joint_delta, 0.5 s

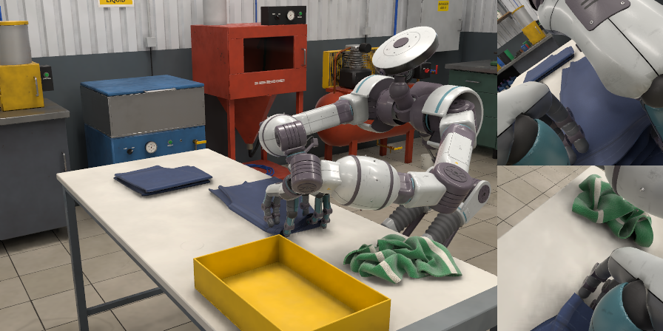R joints 119 7 -73 76 89 -79 -25, 768 214 29, -1 -18 -98, -1 98 -18, 38, tips 22 35 153, 29 113 154, 6 74 155. L joints 109 38 -56 65 111 -85 -66, 885 209 29, 0 -19 -98, -1 98 -19, 42, tips 20 -13 154, 30 -78 154, 6 -73 155. Torso joints 239. Base. Camera 1754 1447 658, -50 -81 -29, -85 53 -1

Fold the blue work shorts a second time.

R506493486488493480503479t500506500i501501500m500488499 L484494514488520507483478t501486500i500509500m500510500 B500500500
